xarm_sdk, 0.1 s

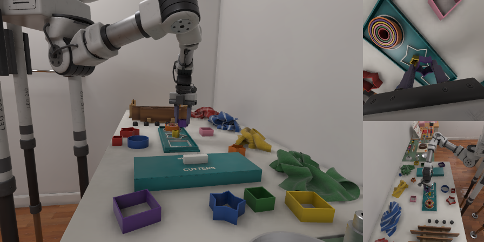R 525 293 85, 0 0 -100, 99 -11 0, 42. Base. Camera 716 -567 272, -22 95 -21, 97 23 4
arm.set_servo_cartesian([524.9, 293.3, 85.4, 180.0, -0.3, 83.5])
arm.set_gripper_position(325)
base.move(0.0, 0.0, 0.0)

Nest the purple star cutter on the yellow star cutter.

arm.set_servo_cartesian([496.9, 294.4, 73.0, 180.2, -0.2, 77.8])
arm.set_gripper_position(295)
